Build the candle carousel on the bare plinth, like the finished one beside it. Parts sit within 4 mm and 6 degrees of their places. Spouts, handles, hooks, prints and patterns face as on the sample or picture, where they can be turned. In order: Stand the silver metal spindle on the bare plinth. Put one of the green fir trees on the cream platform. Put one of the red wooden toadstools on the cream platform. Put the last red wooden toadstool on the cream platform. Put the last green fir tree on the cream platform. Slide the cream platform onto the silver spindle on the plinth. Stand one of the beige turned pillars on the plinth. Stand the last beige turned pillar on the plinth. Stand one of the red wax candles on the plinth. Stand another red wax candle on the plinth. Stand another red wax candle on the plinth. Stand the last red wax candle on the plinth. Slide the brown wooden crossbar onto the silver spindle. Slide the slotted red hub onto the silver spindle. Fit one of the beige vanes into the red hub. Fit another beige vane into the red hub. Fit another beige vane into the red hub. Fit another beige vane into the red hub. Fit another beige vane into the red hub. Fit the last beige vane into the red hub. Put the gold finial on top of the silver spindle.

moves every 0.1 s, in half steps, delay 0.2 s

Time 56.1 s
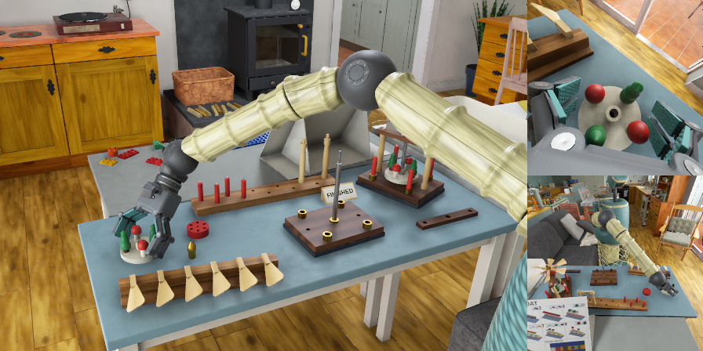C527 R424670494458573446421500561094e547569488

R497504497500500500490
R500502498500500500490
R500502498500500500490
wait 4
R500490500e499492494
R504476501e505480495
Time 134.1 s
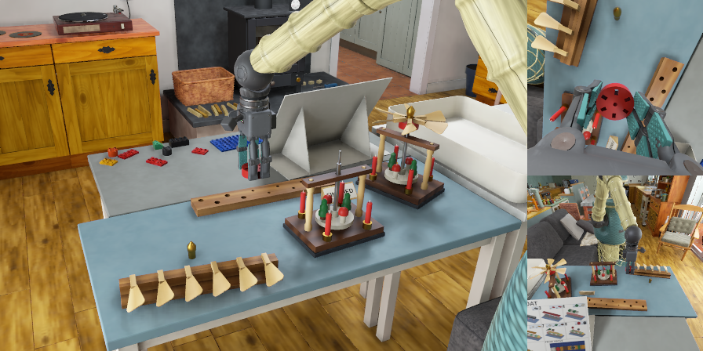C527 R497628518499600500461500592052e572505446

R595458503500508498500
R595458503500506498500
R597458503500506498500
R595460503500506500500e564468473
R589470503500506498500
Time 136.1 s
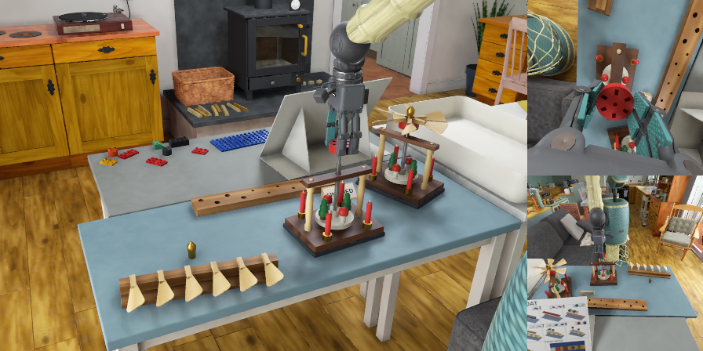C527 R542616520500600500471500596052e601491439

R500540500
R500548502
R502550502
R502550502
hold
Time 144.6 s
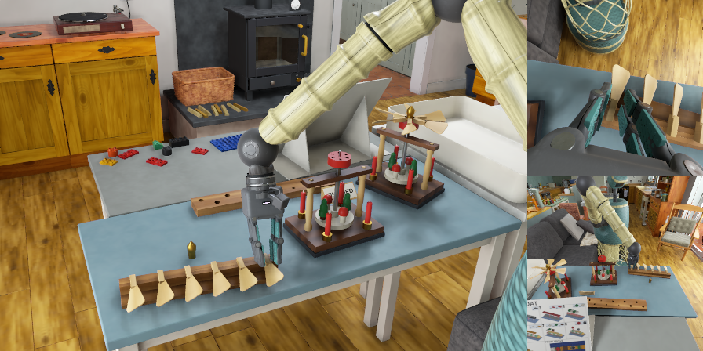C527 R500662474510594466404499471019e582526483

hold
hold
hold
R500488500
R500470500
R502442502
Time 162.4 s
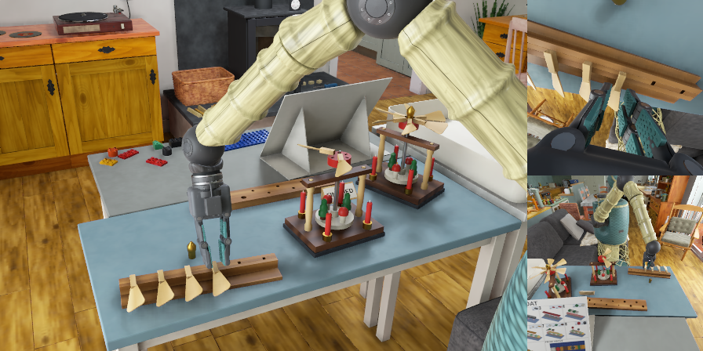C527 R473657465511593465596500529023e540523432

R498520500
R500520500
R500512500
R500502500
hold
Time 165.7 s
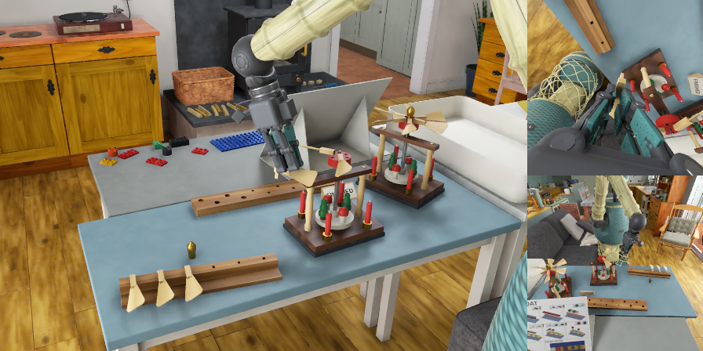C527 R515614497534593487533501594010e577499440

R559468542502462498500
R557468543500462498500
R557468545500462500500
R559468544502462500500
R559468542502462498500
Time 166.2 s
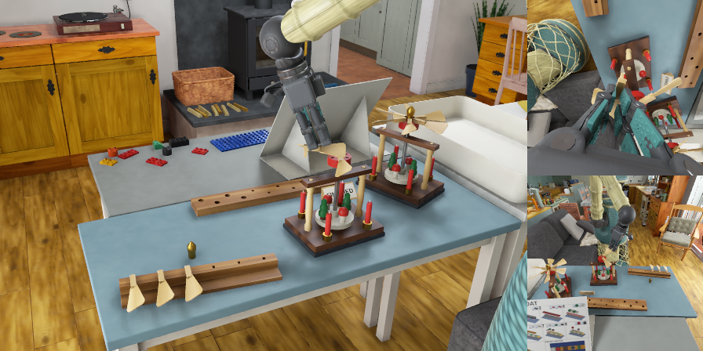C527 R531605510537593501497501600010e594494444

R556470541500462498500
R557482543500464498500
R555500543502466500500
R542534534502472500500
R527560521502480500500
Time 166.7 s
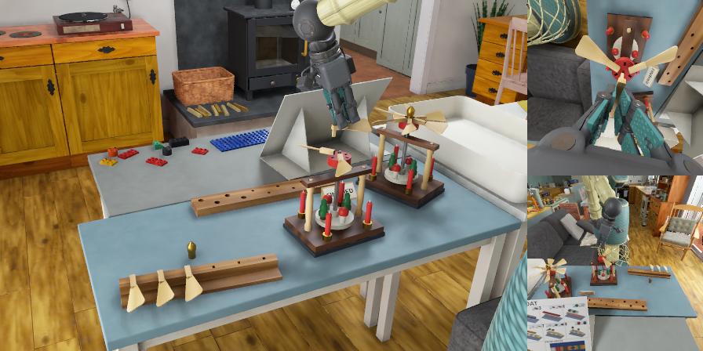C527 R546599521535593513465500594010e612492447

R512556510500490500500
R505534503
R502516498500500500500
R500506498
hold
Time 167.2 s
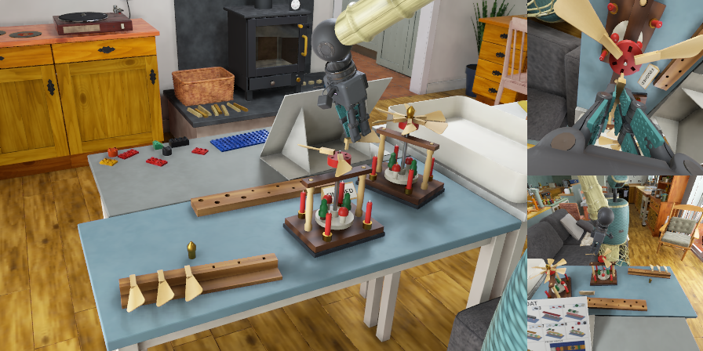C527 R552611525534593517454500589010e612494452

hold
hold
R498502498
R498506498
R500510500
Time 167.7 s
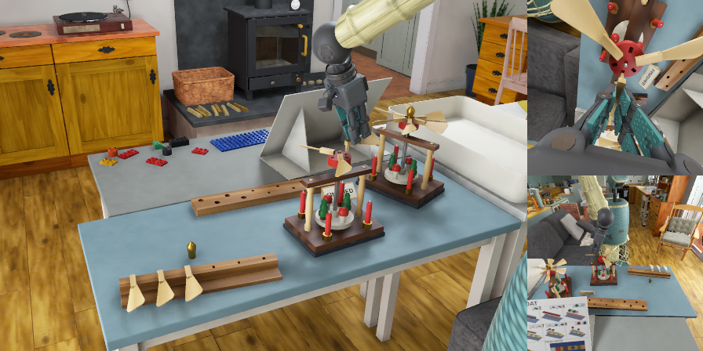C527 R551611525534593517454500589010e612494452

R502514500
R502520500
R502524498e496508511
R502528500e495508513
R502528502e492506510
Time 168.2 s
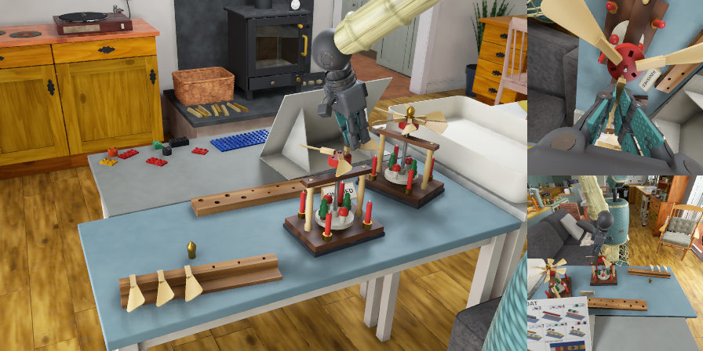C527 R551616525534593517454500589010e611495453

R500520500e493504506
Re490504502
hold
hold
R502510500
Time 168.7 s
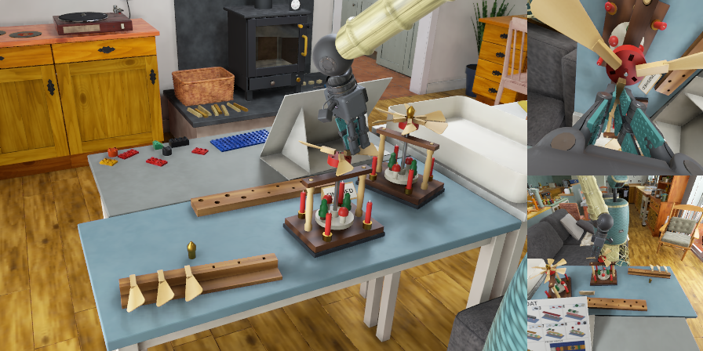C527 R551617525532593517454500589010e611496455

R502502500501500496510
R500500500502500498507
R500500500500500498500
hold
R500496498
R498486498
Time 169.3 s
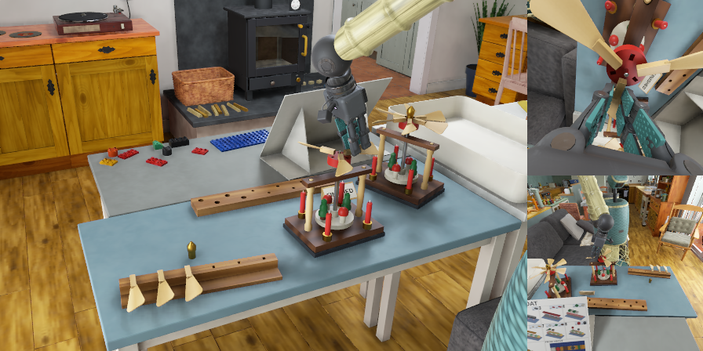C527 R552617525534593517454500589017e610496454

R498472498
R490448492500496502500
R478436484497490505500
R454460469494480510500
R433498456492472512506e520504514
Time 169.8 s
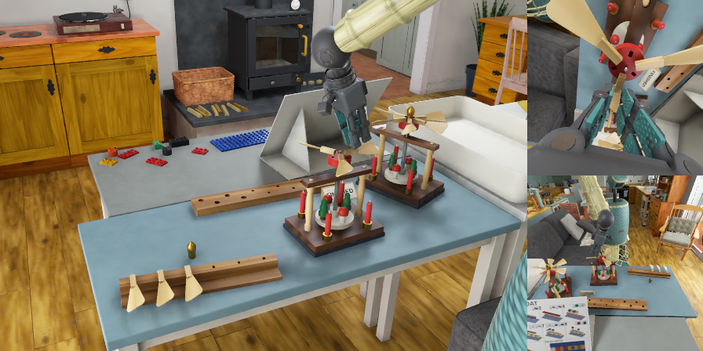C527 R549607523531593518451500587017e614493450

R424526451490468512500e508512529
R423538450489466515500e500518535
R423542448487466515500
R423544448485468514500
R421544448484468512500
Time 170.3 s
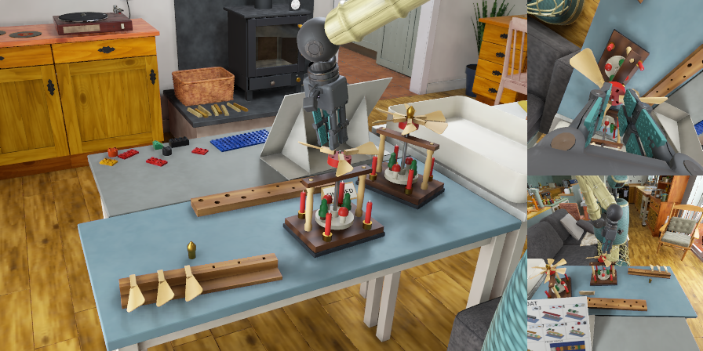C527 R531611512516597517429500571023e615496457

R423546448484468512500
R423544448484466512500
R423544448484466510500
R423544448484468510500
R423544448481468508500
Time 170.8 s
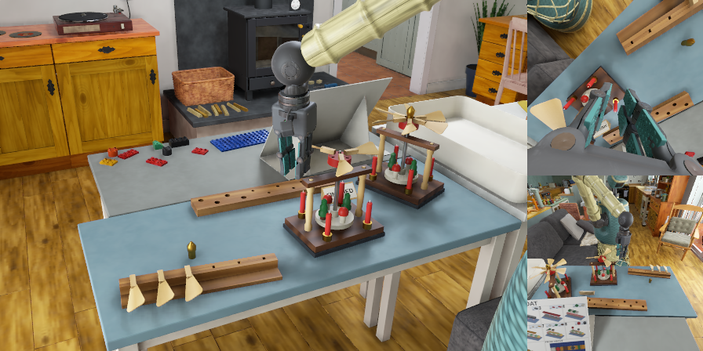C527 R510623497503600506411500545023e608506470

R425542447481466508500
R425544447481468506500
R423544448480468504500
R422544446482468504500
R425544447482468502500
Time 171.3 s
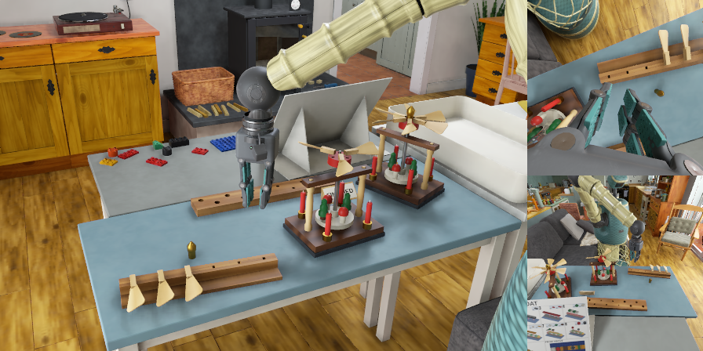C527 R487635481499599487401500513023e593520482

R425544447482466502500
R425546447480466500500
R427546449482468500500
R434546453484472500500
R446544461487478499500
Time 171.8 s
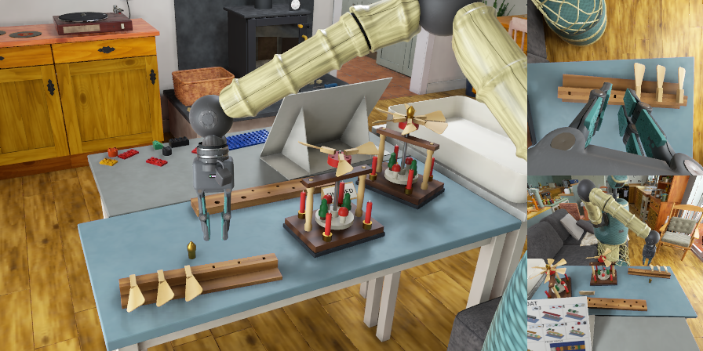C527 R469646469504596473401500484023e572539488

R468540476492486500500
R488532490
R500516498
hold
R500500500
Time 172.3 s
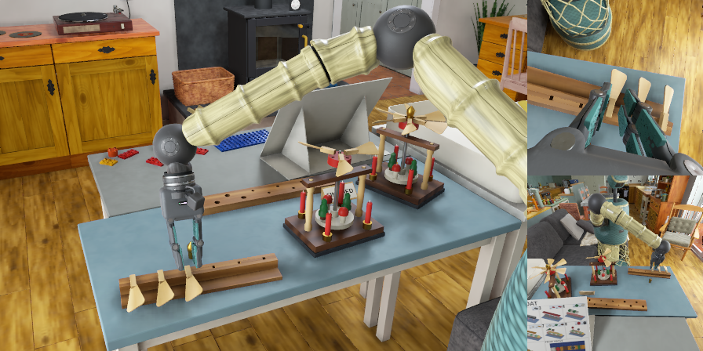C527 R459656462510593466405499470023e561550489

hold
R500502500
R500510500
R500518500
R500522500
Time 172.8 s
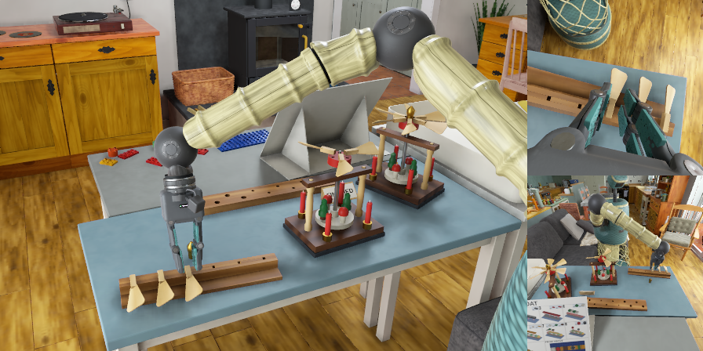C527 R459657462509594466404499471023e561550489

R500520500
R500512500
hold
hold
R502500500500500500477
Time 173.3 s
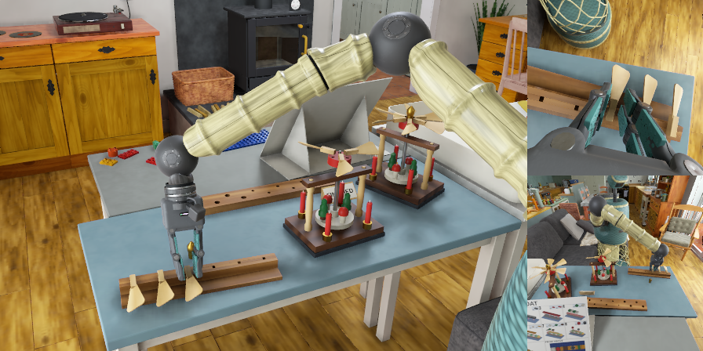C527 R459662462509594466404499471023e560552489

hold
hold
hold
hold
hold
R500486498
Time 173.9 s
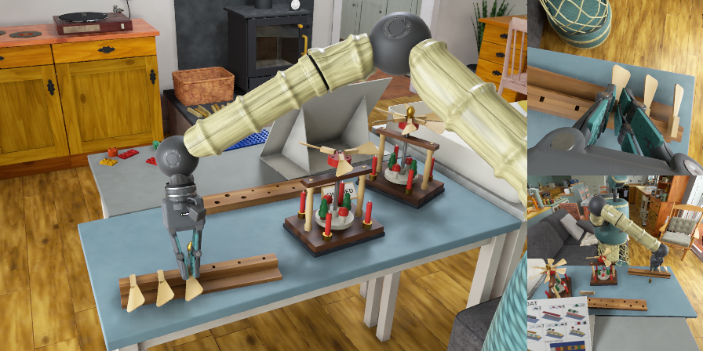C527 R459662462509593466404499471010e560552490

R500468498
R500440500e518476498
R505418503500504500500e528466498
R520406514500510498500
R534406523500518498500
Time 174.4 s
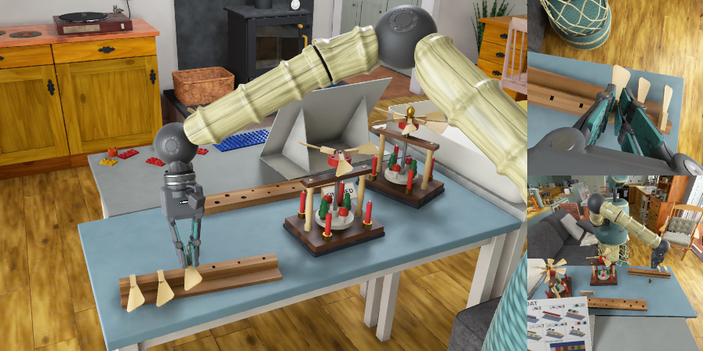C527 R460650462509594466404499472010e564546489

R551422536500528500500
R563442545500534500500
R568458548498536498500
R569468550498536498500
R568470548500538498500
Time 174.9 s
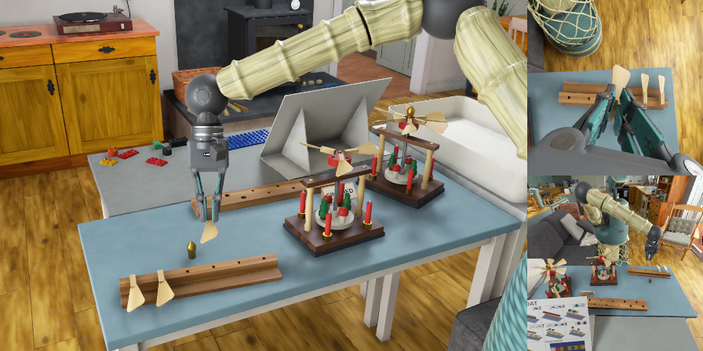C527 R476630474498593464400499502010e586533492

R570468548500538498500
R570468548500538500500
R569470550500536500500
R569472550500536498500
R566472549500538498500
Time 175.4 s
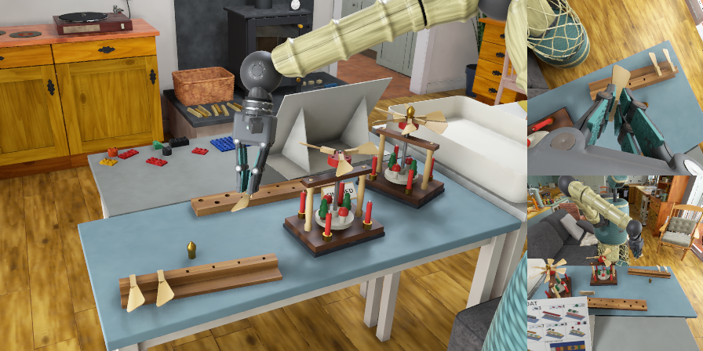C527 R493622487487593466406499534010e613526493

R568470548500538500500
R569468550502536500500
R571470550502536498500
R568470548500538498500
R568470548500538500500e579488476
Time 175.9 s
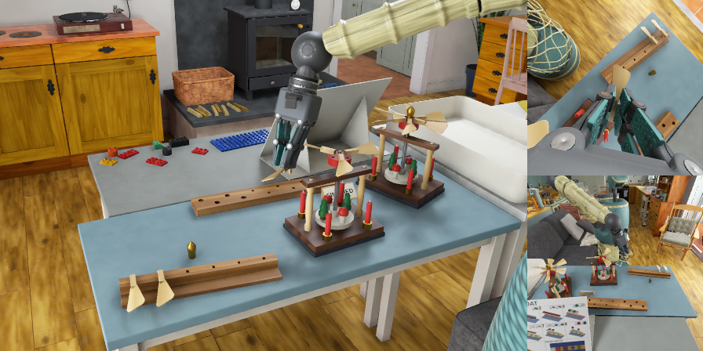C527 R514614502474593473427499568010e636520489

R568470548500536500500
R566478547500534498500
R557486543502532498500
R534504525502520500500
R512518508
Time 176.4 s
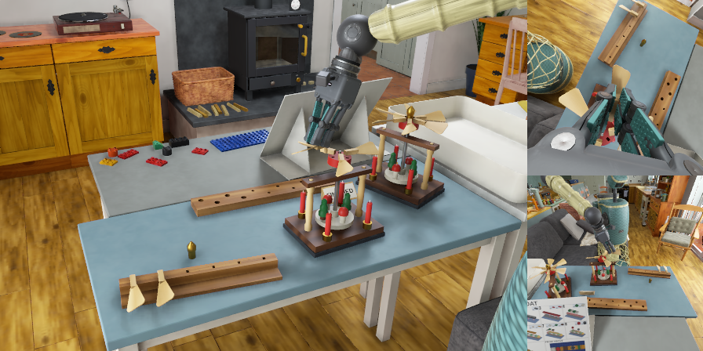C527 R531608514467593482451500587010e656517482

R498518502
R498508500500500498500
hold
hold
hold
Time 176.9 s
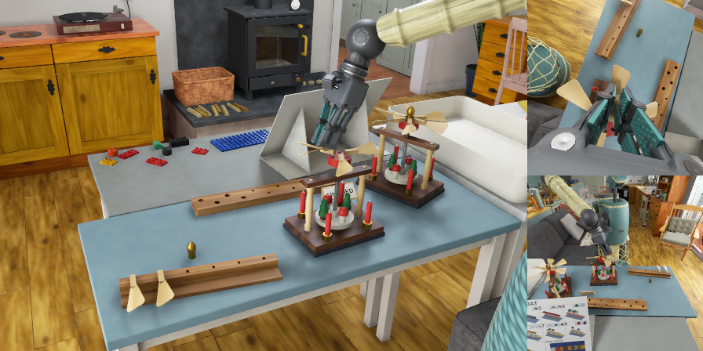C527 R532611515467593483453500589010e656517482

hold
R500504498
R500508498
R500510498
R500512500
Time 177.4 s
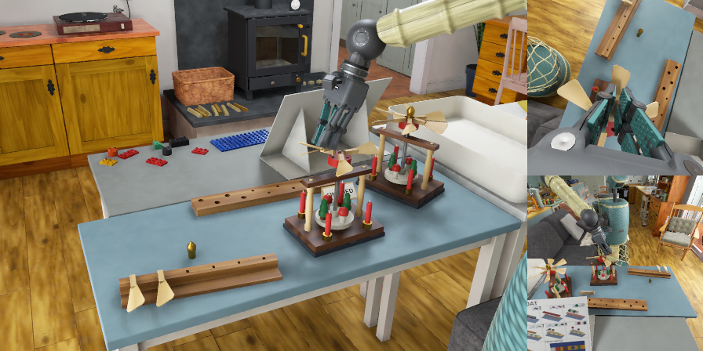C527 R532612515467593483453500588010e656517482

R500520498
R497526497
R498530498
R498528498
R500520498
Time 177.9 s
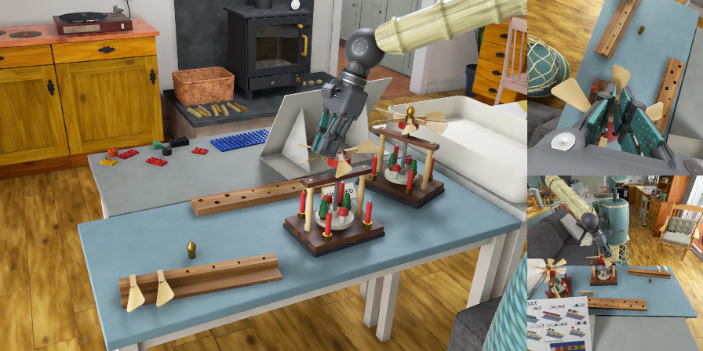C527 R532617515467593483453500588010e655518484

hold
hold
R500510500
R500502498498500502510
R500500498498500502507
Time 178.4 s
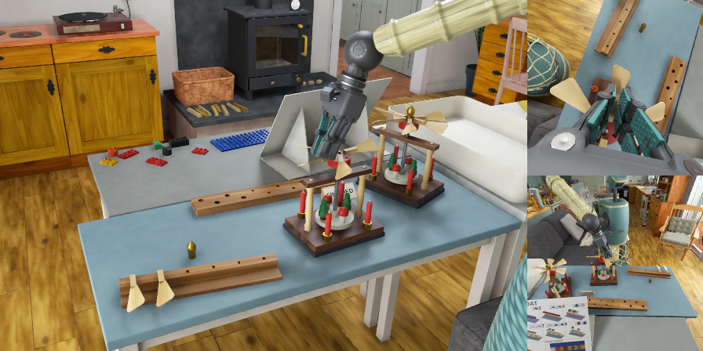C527 R532617514468593484453499588010e654517483

hold
hold
R498494498
R498486498
R498472498500502500500
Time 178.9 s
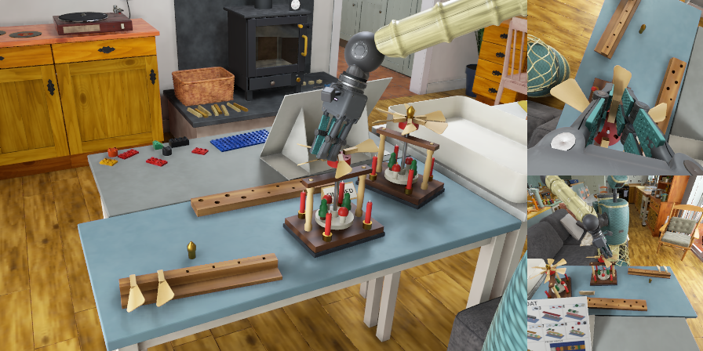C527 R532617514467593483453500588017e655518484

R492452493502506498500
R480438486501510496500
R464456475504520491500
R450484468506528488506
R443510464505532487500
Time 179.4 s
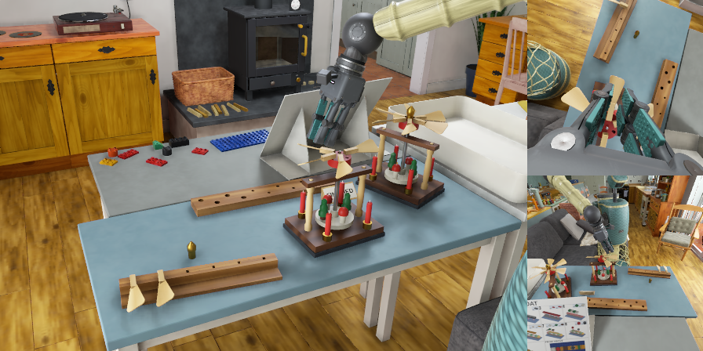C527 R528606512469594487462500592017e649509475

R443524464503534487500
R445528463503534487500
R443528464501532487500
R443528464501532487500
R445528463501532485500
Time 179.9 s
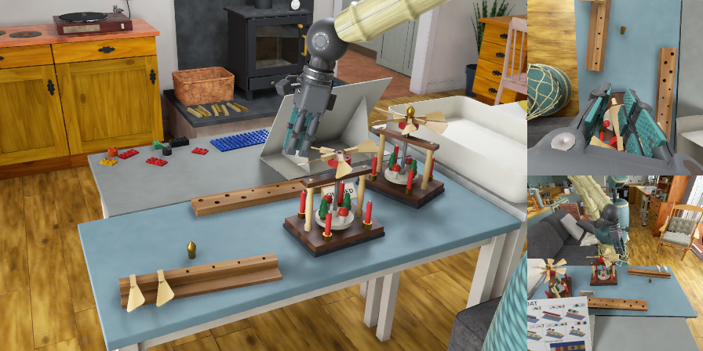C527 R512612501479598498492500600023e620497459

R445528463499532486500
R444528461499534486500
R445528463497534488500
R444528461497532488500
R445528463495532487500
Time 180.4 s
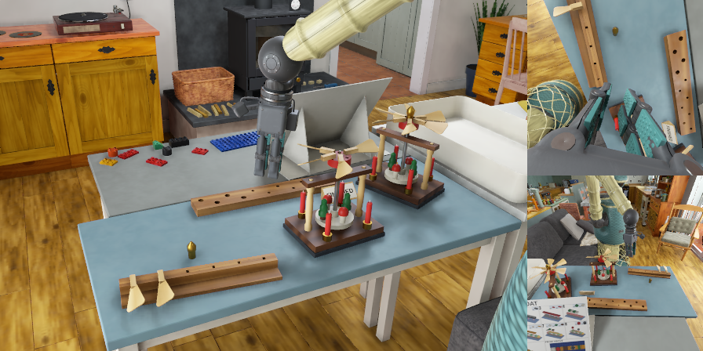C527 R497620491493600502524500597023e590496444

R443528464495532487500
R443528464493532489500
R444528461493532489500
R446530461492532490500
R444530461492534490500
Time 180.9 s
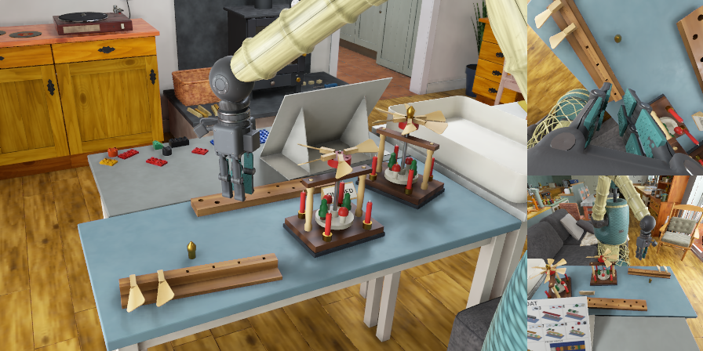C527 R481628481506600497553500585023e565504434

R445528463492534490500
R444528461490532490500
R444528461488532492500
R445530463488532492500
R444530461488532492500
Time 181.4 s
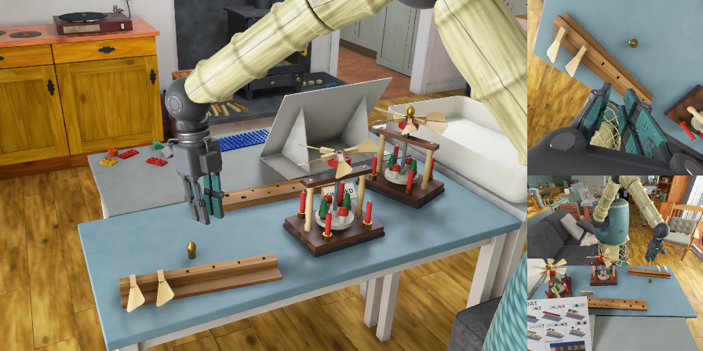C527 R465636470513598485577500564023e548515431

R442530462488534494500
R442532462488534494500
R447540465487530495500
R459556472489524498500
R471566482494518499500
